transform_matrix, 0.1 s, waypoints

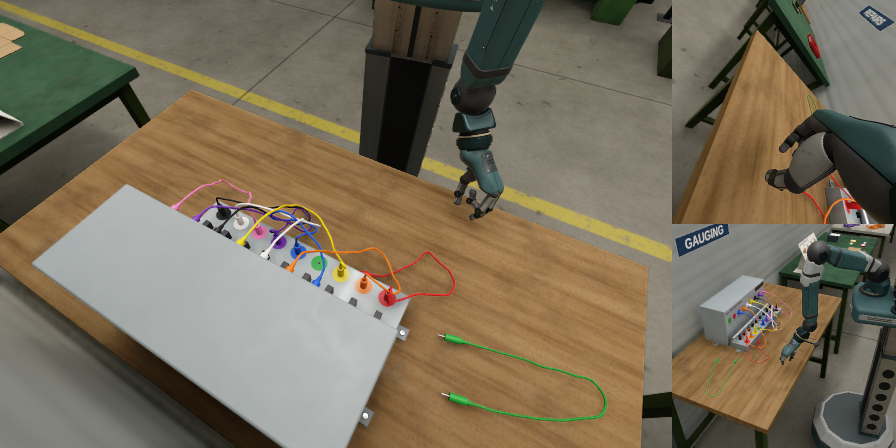R 434 253 869, 19 -15 -97, 62 79 0, 18, tips 15 24 124, 15 71 126, 6 44 74. Camera 929 135 1447, -51 -20 -83, -35 94 -1
matrix: -0.762 0.619 0.188 0.434 0.601 0.785 -0.151 0.253 -0.241 -0.002 -0.971 0.869; gripper: 0.018; thumb: 0.015 0.024 0.124; index: 0.015 0.071 0.126; middle: 0.006 0.044 0.074

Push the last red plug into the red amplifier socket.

matrix: -0.750 0.635 0.183 0.444 0.617 0.772 -0.152 0.241 -0.237 -0.001 -0.971 0.894; index: 0.015 0.070 0.126; middle: 0.006 0.044 0.073
